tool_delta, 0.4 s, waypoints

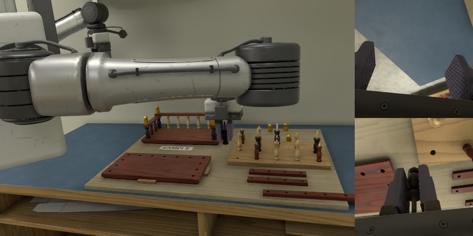R 108 286 833, 0 100 0, 95 0 -30, 16. L -285 86 1184, 0 100 0, 46 0 -89, 94. Base. Camera 379, -2 26 96, 100 8 0

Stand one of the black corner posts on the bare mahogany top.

R490337487500500500484 L500499500 B500500500
